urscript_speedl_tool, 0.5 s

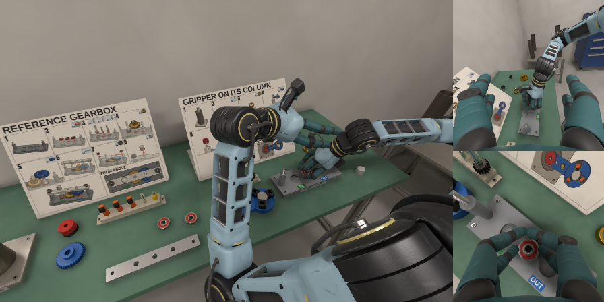R 263 540 516, -46 85 25, 47 0 88, 0, tips 19 -10 127, 19 4 125, -19 23 131, -19 -24 131. L 183 268 412, 79 31 54, 50 18 -84, 112, tips 19 66 131, 19 -66 131, -19 -66 131, -19 66 131. Base. Camera 588, -2 66 75, 100 3 0

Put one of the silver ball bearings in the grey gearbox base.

speedl(in_tool([-0.002, 0.001, 0.002, 0.00, 0.00, 0.00]), a=5) # right
rq_move(215) # right
set_thumb([0.000, -0.029, 0.007]) # right
set_index([0.000, 0.035, 0.011]) # right
set_middle([0.000, 0.037, 0.012]) # right
set_ring([0.000, -0.036, 0.013]) # right
speedl(in_tool([0.000, 0.000, 0.000, 0.00, 0.00, 0.00]), a=5) # left
rq_move(0) # left
set_thumb([0.000, 0.000, 0.000]) # left
set_index([0.000, 0.000, 0.000]) # left
set_middle([0.000, 0.000, 0.000]) # left
set_ring([0.000, 0.000, 0.000]) # left
set_base([0.000, 0.000, 0.000])
